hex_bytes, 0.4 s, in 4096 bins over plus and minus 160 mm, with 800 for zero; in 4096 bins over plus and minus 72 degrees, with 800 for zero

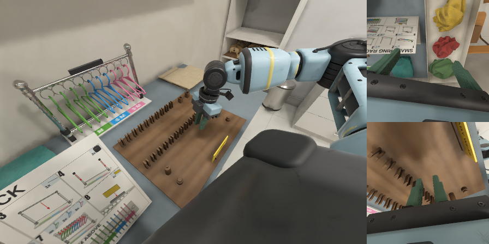R 66 421 381, -15 99 -9, 49 0 -87, 22. L -468 78 -198, 0 100 0, -80 0 -61, 110. Base. Head -37 47. Camera 539, 0 73 68, 100 0 0

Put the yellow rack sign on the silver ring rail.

931A6284E7DB8866C9CD88008008008008008000007FA802800800800
